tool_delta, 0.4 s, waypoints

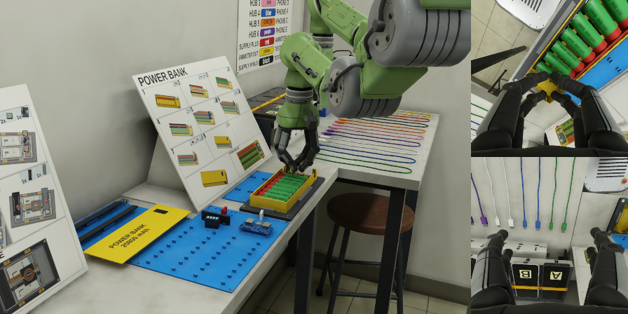R 233 276 1338, 0 100 0, -32 0 -95, 126, tips 18 -74 147, 18 74 147, -18 74 147, -18 -75 146. L 149 370 1088, 2 100 4, -97 3 -23, 1, tips 19 8 146, 18 -9 147, -18 -12 147, -18 10 147. Base. Camera 420, 1 31 95, 100 -3 0

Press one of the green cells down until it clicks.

R500500501500500500500t500500500i500500500m500500500r500500500 L495495503502496569499t500496500i500507498m500508499r500493499 B500500500
